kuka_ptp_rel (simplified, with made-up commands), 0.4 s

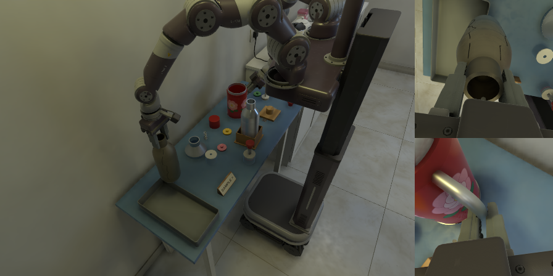R joints 23 73 52 67 -58 -50 -15, 395 -174 98, 50 49 -71, 70 -71 1, 11. L joints 48 38 35 68 1 39 -46, 369 526 327, 0 -1 -100, 4 -100 1, 43. Torso joints 940. Base. Camera -188 934 982, 45 -55 -71, -82 -57 -8

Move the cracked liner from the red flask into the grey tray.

R: PTP_REL {A1 0.09, A2 0.05, A3 -0.04, A4 -0.03, A5 -0.11, A6 0.01, A7 0.03}
R: GRIP(0.0)
L: PTP_REL {A1 5.30, A2 14.85, A3 -7.84, A4 -14.24, A5 -0.02, A6 7.34, A7 -7.56}
L: GRIP(40.4)
